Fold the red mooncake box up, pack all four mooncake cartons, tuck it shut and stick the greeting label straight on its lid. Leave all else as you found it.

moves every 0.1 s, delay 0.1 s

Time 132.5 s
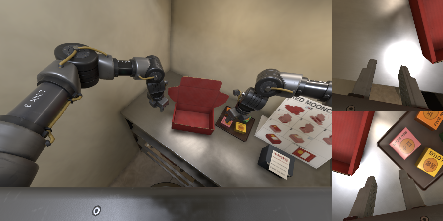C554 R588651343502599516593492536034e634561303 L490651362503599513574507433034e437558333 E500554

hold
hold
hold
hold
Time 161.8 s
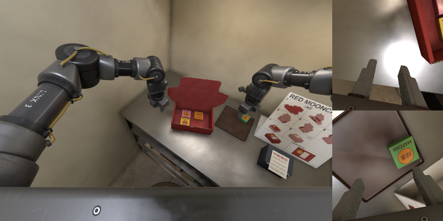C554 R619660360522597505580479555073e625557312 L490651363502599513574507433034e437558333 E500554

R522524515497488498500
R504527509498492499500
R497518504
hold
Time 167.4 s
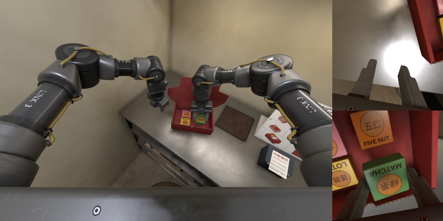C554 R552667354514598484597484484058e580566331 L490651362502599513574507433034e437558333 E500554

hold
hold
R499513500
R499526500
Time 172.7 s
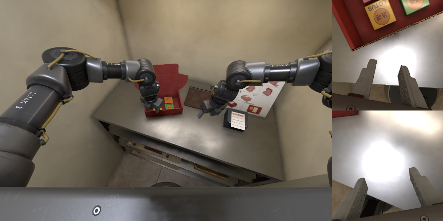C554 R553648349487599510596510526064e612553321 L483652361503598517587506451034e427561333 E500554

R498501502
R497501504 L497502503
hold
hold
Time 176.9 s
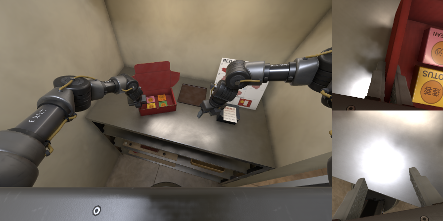C554 R553648348487599510596510526064e612553321 L454678389494594534598500518009e421581327 E500554

L495500479500503500500e479494498
L494500471500504500500e473495496
L497500467500506500500e474497495
L502500465500507500500e479500495
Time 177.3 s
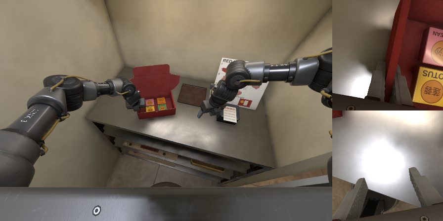C554 R553648348487599510596510526064e612553321 L453678381495594534599500515009e415580327 E500554

L510500467500508500500
L518500471500508500500
L524500476500508500500
L528500481500507500500
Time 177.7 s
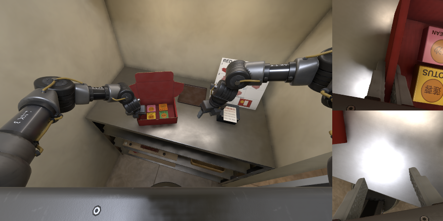C554 R553648348487599510596510526064e612553321 L456678371498594534600500507009e409580325 E500554

L527500485500507500500
L523500490500506500500
L515500495
L509500498
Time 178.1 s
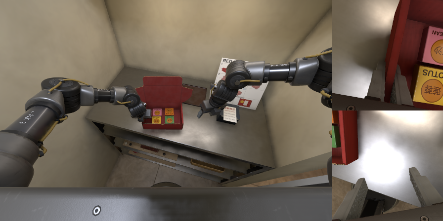C554 R553648348487599510596510526064e612553321 L466678364501594535600500497009e412581326 E500554

hold
hold
hold
L499499500500500500540
L498495499500500500540
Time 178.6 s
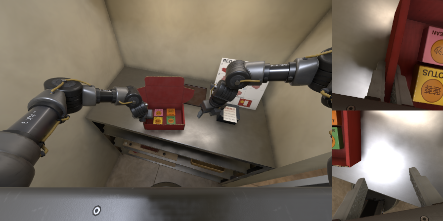C554 R553648348487599510596510526064e612553321 L467678364501594535600500497009e414582326 E500554

L497477494500500500540e492482504
R499499500500499500500 L496458490499502500537
R496498503501496502500 L496450489499507498500
R493497506501492504500 L497455492497513496500
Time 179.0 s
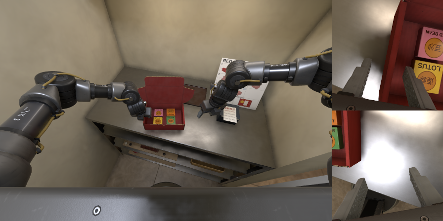C554 R552648348487599510596510527064e612553321 L466668362502594534600500495049e412576327 E500554

R490497509502489506500 L497466496497517495500
R488496510502488506500 L498476500496519495500
R488497510502487506500 L498483502496520494500
R489496510501487506500 L499485503496520494500e480487494
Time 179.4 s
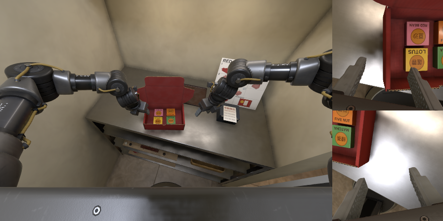C554 R549647352479597509590516540064e613553321 L466656360515595529596493474065e401567326 E500554

R489496510501487507500 L498486503497520494500e481486494
R488495510502487507500 L498486502497520494500e486490495
R489495510503487507500 L498486502497520493500e485490494
R489494510503487507500 L498485503497520493500e488491495
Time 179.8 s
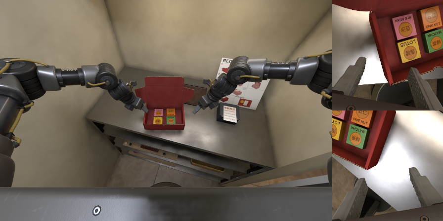C554 R544645356469595507580522556064e613554321 L465650361529594519585484449065e394563324 E500554

R490493510503487507500 L497485504498520493500
R491492510503486508500 L497484505499520493500
R492491511503486508500 L496484505500520492500
R493490511504486509500 L495484506501519492500
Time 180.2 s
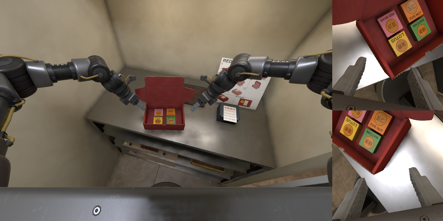C554 R541643359460592504568526568064e613554321 L464645363540591508569476432065e390559322 E500554

R494488511505485510500 L493483508502519491500
R495486511506485510500 L492482509503518490500
R497484511506484511500 L491482509505517489500
R498482511507484511500e503496500 L490482510506516488500
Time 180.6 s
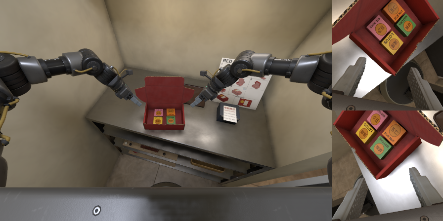C554 R538638364447585500547529583064e613554320 L461638366553585498544471415065e388557321 E500554

R499482512508484512500e502495498 L490482512507516488500
R500482513508485512500 L490482514508516488500
R501485516509487512500 L492483517509514488500
R501487521511488513500 L494487521511512487500
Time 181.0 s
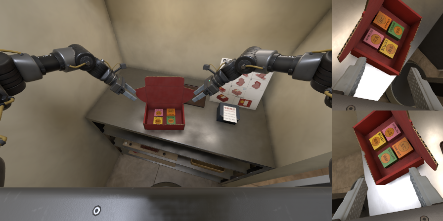C554 R538631369435576496524525594064e614552320 L457631371565576493520475405065e386555320 E500554

R501489525513490513500 L497489525512510487500
R501490528515492513500 L498492528514508487500
R502491530516493513500 L499492530515507487500
R502493528514493512500 L499493528514507487500
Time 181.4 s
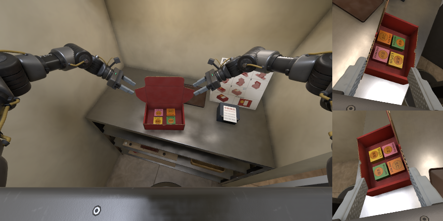C554 R538627379424564499508511599064e613555320 L456627380576565496504489401065e388557321 E500554

R502495519510495508500 L500495519509504491500
L500498508504502496500
hold
hold
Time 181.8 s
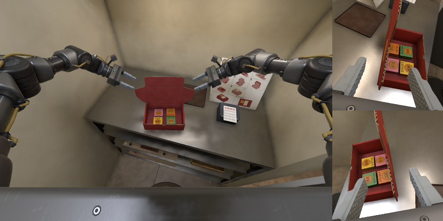C554 R539625385418557501502500600064e611559321 L456625387582557498497500400065e392560322 E500554

L500499499
hold
hold
L501501501
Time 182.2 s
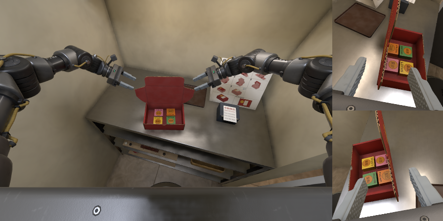C554 R539625385418557502502500600064e611559321 L456625387582557498498500400065e392560323 E500554

R500500500 L501500501
hold
hold
hold
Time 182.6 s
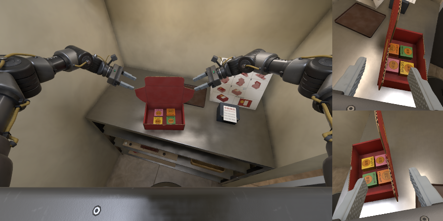C554 R539625385418557502502500600064e611559321 L456625387582557498498500400065e393560323 E500554

R500500516500507500500 L506507499500499500500
R500501532500514500500 L513514498
R499505540500518500500 L519520498500499500500
R498512535500516500500 L521520499500499500500
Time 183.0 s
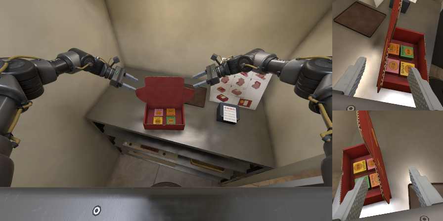C554 R539625392419557511513500599064e610560322 L459628387582557499498500400065e393562323 E500554

R498522523500510500500 L523521499
R497531510 L524520499
R497537500 L525519500
R497535498 L524517500
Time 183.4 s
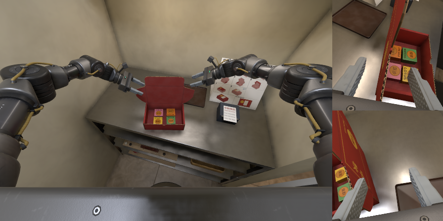C554 R538634400420557520524500597064e604567324 L468636386582557499499500400065e398568324 E500554

R498524499 L516511499
L507505499
R500501500
hold
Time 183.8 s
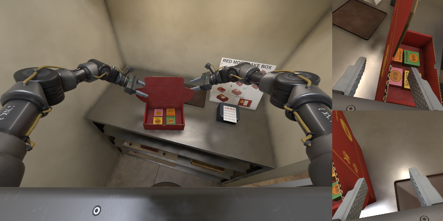C554 R537642400420557520524500597064e599574324 L473640386582557499499500400065e403571325 E500554

R500500499
hold
L501499500500500500460
L500499500500500500460
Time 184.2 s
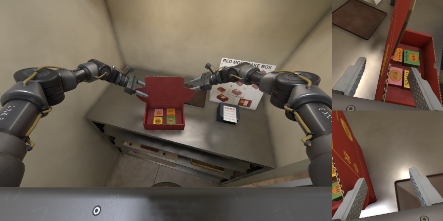C554 R537642400420557520524500597064e600574324 L473640386582557499499500400065e403572326 E500554

L500499500500500500460
L499500500500500500460
L500500500500500500463
hold
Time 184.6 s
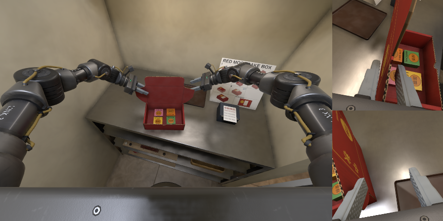C554 R537642400420557520524500597064e600574324 L473640386582557499499500400023e403571326 E500554

hold
hold
R500499498501500500500 L500500498501500500500
R500499490507499498500 L500501493507500500500
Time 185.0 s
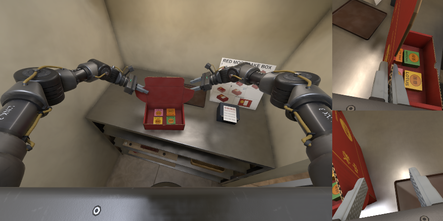C554 R537642400420557520524500597064e600574324 L473640386582557499499500400003e403571326 E500554

R500498481513498497500e534494486 L500502487513500500500e468501486
R499497474515495497500 L500502484516499500500
R499497473513492498500 L500502486514499500500
R499501476508487499500 L500501492
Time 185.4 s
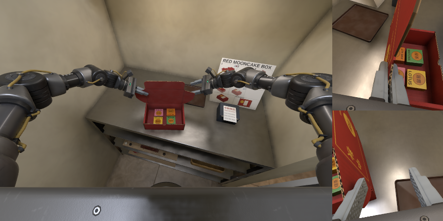C554 R537641393421556526520484597064e609572320 L473640382582556509499516401003e394572322 E500554

R499504479503484499500 L500500498503500500500
R493506478500486500500 L500500501
R484506476500491500500
R475506475
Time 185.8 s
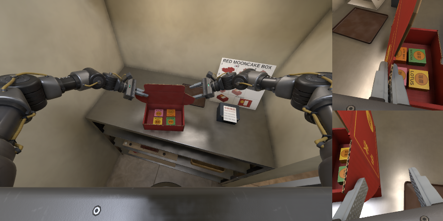C554 R536642384418556515503479598064e612570318 L473641380583556510498520402003e390572319 E500554

R470505480
R466503488
R465501496
R466498507 L501500502
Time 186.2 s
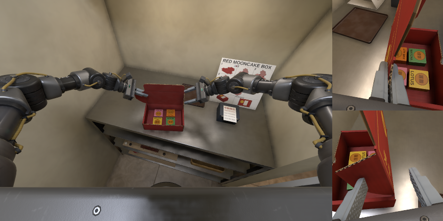C554 R525644378418556513501479598064e611572319 L473641381582556510498520402003e390572320 E500554

R471497515
R482497514
hold
hold
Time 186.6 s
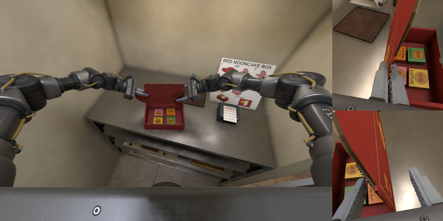C554 R516643382418556512500479598064e603573323 L473641381582556511499520402003e390572319 E500554

hold
R500500500500500500460
R499500499500500500460
R498500498500500500460
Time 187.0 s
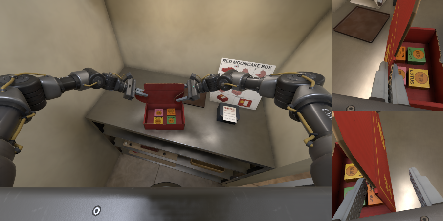C554 R515643382418556512500479598061e602573323 L473641381582556511500520402003e390572319 E500554

R499500497500500500460
R499500497500500500461
R499501497
R499501497
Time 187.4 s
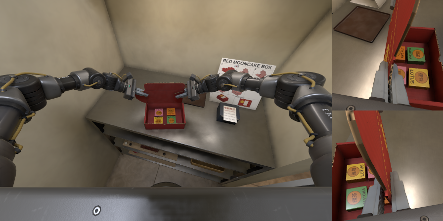C554 R515643381418556512500480598009e602573323 L473641381582556512500521402003e390572319 E500554

hold
hold
hold
L499499499500500500514
L498499499
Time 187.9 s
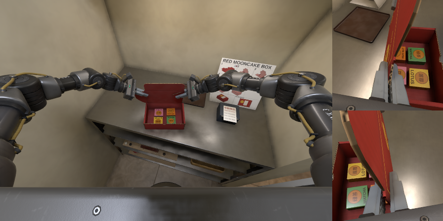C554 R515643380418557511499479598008e602573323 L473641381582556511499521402003e390572319 E500554

L497498499
L493496499
L479485497
L462474495
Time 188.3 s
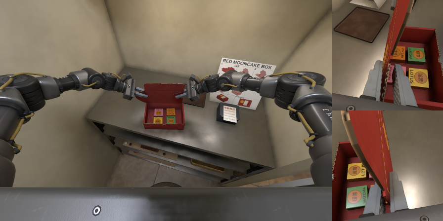C554 R515643380418556511500480598008e602573323 L472640380582556511499521402017e389572319 E500554

L451465494
L452467496
L465481513
L481500530
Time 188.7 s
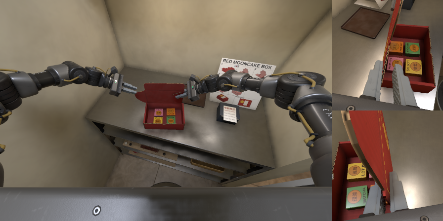C554 R515643380418556512500480598008e603573323 L456629379582556512500521402017e377564313 E500554

L499518530
L510528518
L515533507
R501501500501501500500 L514531502
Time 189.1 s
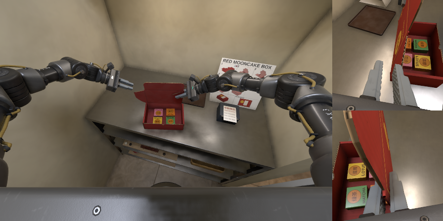C554 R514643380418556511500480598008e602573322 L453633387582556511499520402017e385566317 E500554

L511523488
L509515474e483506488
L512508468
R500501500502501500500 L519508467501500500500
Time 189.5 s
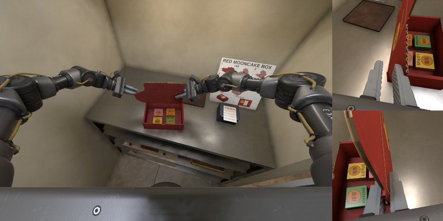C554 R514643380418556512500480598008e603573322 L457642384582556512500521402016e386572317 E500554

R500502498504501500500e505499498 L526508470503500500500
R500502496507501500500 L529509474506500500500
R501504493511501500500 L523511478505500502500
R501506489516502500500 L513512481503500503500
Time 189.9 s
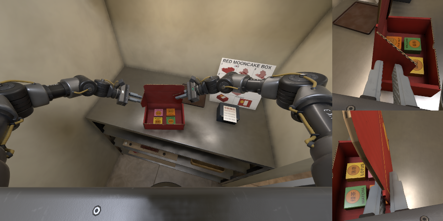C554 R515644379418555514499475597008e604573322 L466645373582556515500525403016e381575313 E500554

R500507486518501500500 L506512484501500505500
R499508484519500500500 L503512486500499505500
R499509485519500500500 L502512489500499505500
R499510485519500501500 L501514490500499505500
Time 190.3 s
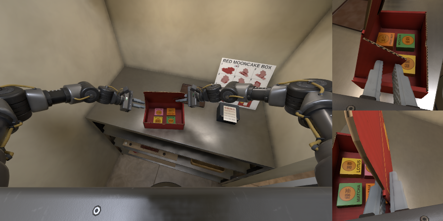C554 R515646375418551527501454589008e611577318 L469649367579560517500527404016e379576311 E500554

R499511486519500500500 L501514490500499505500
R499511486518499500500e505519489 L501515491500499505500
R499512487519499500500e502520489 L501515492500499505500e502501502
R499512488518499500500e501521489 L500515493500499505500
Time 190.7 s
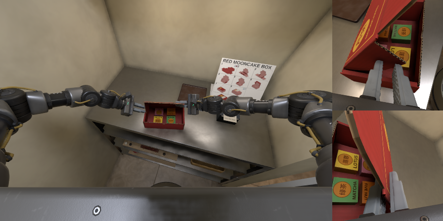C554 R515649370419543540501433574008e615584312 L469655363574565518500527404017e379578310 E500554

R499508492512500501500e500516492 L500509496
R499504496
hold
L501500500
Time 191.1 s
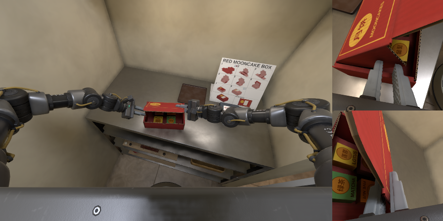C554 R515652367419536546500421562008e615589310 L468658361571568519499527404017e379578311 E500554

hold
L495494502499500501484
R498501498501500501500 L483482507496499503500
R498501498502501501500 L480471511492498506500
R498502498502502501500 L490469511487498509500
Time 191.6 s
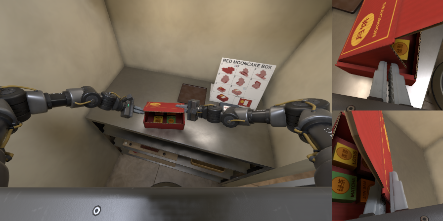C554 R515652366419535546500421561008e615589309 L466656362570569518499526403000e378575311 E500554

R499502498503503500500 L505469509485498512500
R500503498503503500500 L516468507484497513500
R501503498503503500500 L528470501488495512500e534467525
R501503499503502501500 L540476491495494510500
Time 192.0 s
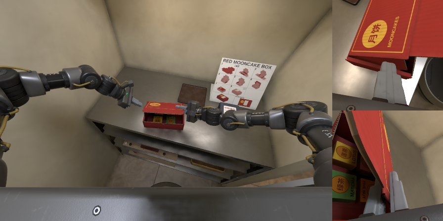C554 R515653366420534550502419558008e615591308 L465644366560580507500508400000e385563318 E500554

R501503499503501501500 L548482483502494507500
R500502499 L551485479506494505500
R500502499502501500500 L551486477509493504500
L549488475513493503500e531494513
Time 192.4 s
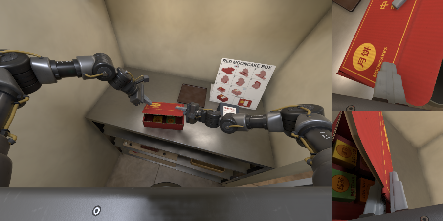C554 R515654365421532552503417555008e614593308 L482636361550586510508507401000e396557325 E500554

R501502499502500500500 L545488472516493502500
L540489471518493502500
L538498474517493501500
L540514481513495500500
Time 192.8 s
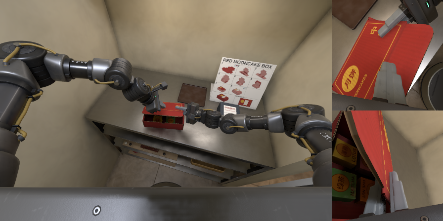C554 R514653365421531553503416554008e615593307 L499631350545584531517526405000e408554330 E500554

L532527487
R500501500501500501500 L518532489502499500500
L505533489
L501534489e503526495
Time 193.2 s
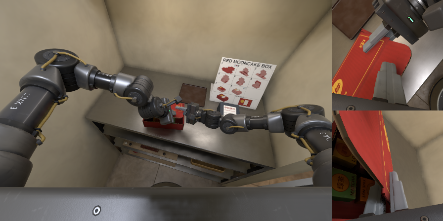C554 R514654365421531553502415553008e614594307 L511638344543579543521537410000e422563332 E500554

R498497501499501501500 L502534496
L503533504
R499497502 L502531512
R499497501501501502500 L498525520
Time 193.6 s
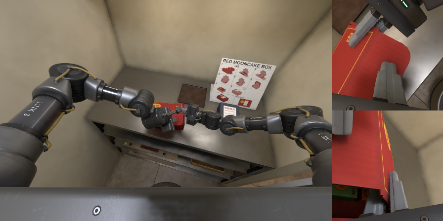C554 R515656364421531553501415552008e614595307 L512651343543579544521538410000e424573330 E500554

R498499499504501502500 L494522520497501503500
R498502497508500502500 L489520513492501506500
R499506495511500501500 L489518506487501509500
R501508493512499501500 L493514502483501511500
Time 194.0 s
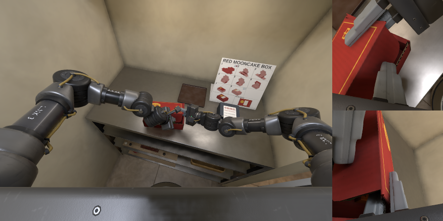C554 R514656365422528556502412548008e613597306 L511659348542582540519535408000e423577329 E500554

R501509493511499500500 L498511501483501512500e530486506
R501509493510499500500 L500510499485500511500
R501507494508499500500 L501509499489500508500
R500505495505499500500 L500506500
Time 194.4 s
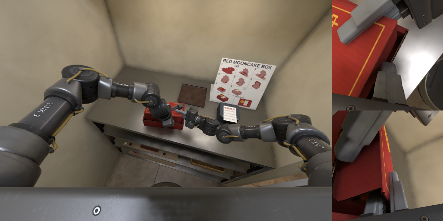C554 R514659363422520559502406534008e611603303 L510665348530593521514517402000e433573331 E500554

R499503497503499501500 L499505501
R498503497503499501500 L499505502
L499505502
hold
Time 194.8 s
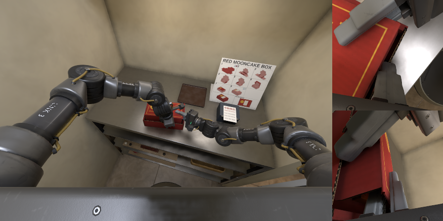C554 R515660363422517560501404529008e610605302 L510667347527595516513513402000e436574331 E500554

hold
hold
R499502497500499501514
R500503496
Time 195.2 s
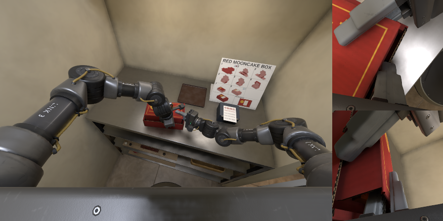C554 R515661363422517560501404528008e610606302 L510667348527595516513513402000e436574331 E500554

R501504496
R503503497
R513501493501497501500
R525498488501495502500
